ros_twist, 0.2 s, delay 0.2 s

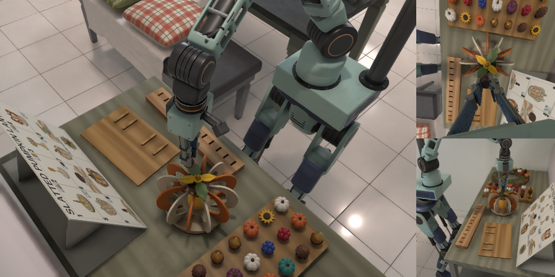R 542 -9 214, 0 0 -100, 93 36 0, 18. Base. Camera 888 368 939, -45 -42 -79, -73 68 6

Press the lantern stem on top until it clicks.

twist: {linear: {x: -0.005, y: 0.025, z: -0.028}, angular: {x: 0.00, y: 0.00, z: 0.00}}
gripper: {position: 0.000}
cmd_vel: {linear: {x: 0.000, y: 0.000}, angular: {z: 0.00}}
